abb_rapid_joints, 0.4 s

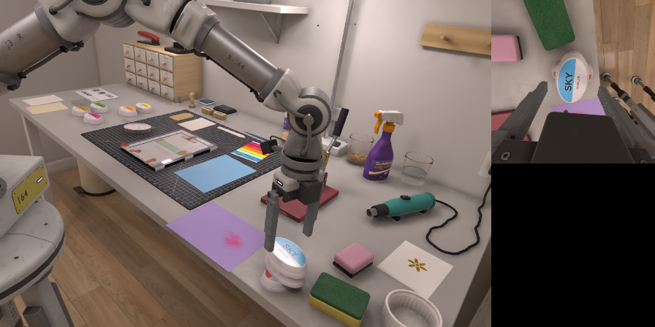R joints -6 51 -18 72 16 60 47, 624 -40 106, 0 0 -100, -87 -50 0, 80. Torso joints 274. Camera 499 -523 504, 6 89 -46, 100 -3 7
MoveAbsJ [-6.3,50.8,-17.8,71.7,16.0,59.8,46.8], vmax, fine, tool0;
g_MoveTo 80.0;
Set_torso [274.4];

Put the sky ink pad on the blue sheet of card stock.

MoveAbsJ [-6.1,52.2,-17.5,71.6,16.3,58.4,46.6], vmax, fine, tool0;
